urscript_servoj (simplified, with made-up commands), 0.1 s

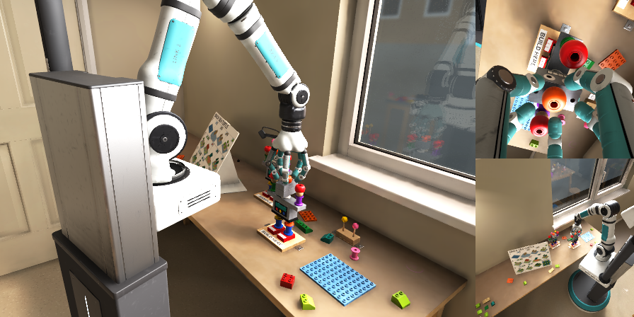R joints 20 10 128 0 42 27, 432 -137 223, 0 0 -100, 68 -74 -1, 49, tips 0 -33 146, 31 -10 147, 20 26 147, -19 26 146, -31 -10 146. Torso joints 686. Base. Camera -359 -613 619, 71 61 -35, 66 -75 1
servoj([0.3560, 0.1790, 2.2424, 0.0032, 0.7244, 0.4702])
rq_move(175)
set_thumb([0.000, -0.033, 0.146])
set_index([0.031, -0.010, 0.147])
set_middle([0.020, 0.026, 0.147])
set_ring([-0.019, 0.026, 0.146])
set_little([-0.031, -0.010, 0.146])
set_torso([0.686])
set_base([0.000, 0.000, 0.0000])

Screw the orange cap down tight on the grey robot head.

servoj([0.3566, 0.1847, 2.2438, 0.0020, 0.7181, 0.4530])
rq_move(189)
set_thumb([0.000, -0.029, 0.146])
set_index([0.026, -0.008, 0.147])
set_middle([0.016, 0.021, 0.146])
set_ring([-0.016, 0.022, 0.146])
set_little([-0.027, -0.009, 0.146])
set_base([0.000, 0.000, -0.0003])
